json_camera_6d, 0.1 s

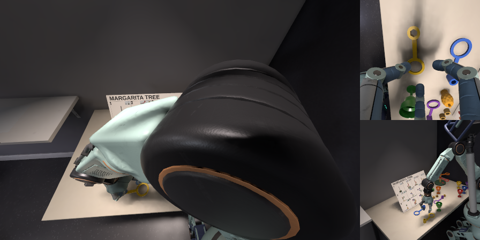R -211 262 524, 2 59 81, 33 -76 55, 47, tips 0 -27 147, 30 17 146, -29 17 147. Base. Camera 666, 0 -62 -79
{"arm": {"position": [-0.211, 0.262, 0.524], "rotation": [-0.942, -0.259, 0.211, 0.334, -0.764, 0.551], "gripper": 0.047, "thumb": [0.000, -0.027, 0.147], "index": [0.030, 0.017, 0.146], "middle": [-0.029, 0.017, 0.147]}, "base": [0.000, 0.000, 0.000]}

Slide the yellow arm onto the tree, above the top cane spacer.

{"arm": {"position": [-0.257, 0.288, 0.516], "rotation": [-0.942, -0.262, 0.207, 0.334, -0.741, 0.582], "gripper": 0.047, "thumb": [0.000, -0.027, 0.147], "index": [0.029, 0.017, 0.146], "middle": [-0.030, 0.017, 0.147]}, "base": [0.000, 0.000, 0.000]}
